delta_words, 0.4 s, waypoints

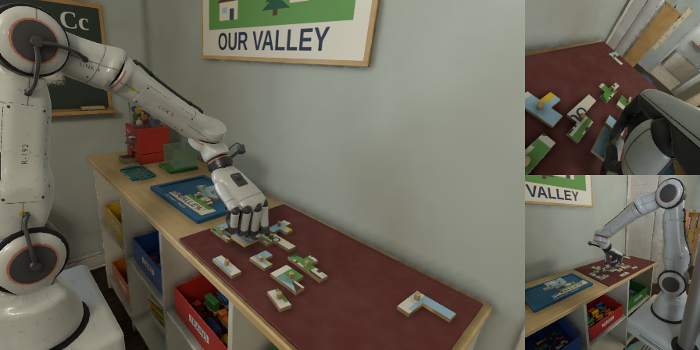R -21 438 738, 0 100 0, 75 0 -66, 0, tips 24 49 155, 26 78 157, 9 62 95, -14 57 85, -30 57 77. Base. Camera 479, 2 33 94, 100 -5 0

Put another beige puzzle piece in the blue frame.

R left 4 up 16 away 23 ccw 13t500503499i500497498m500501499r499502499l500501500 B500500500
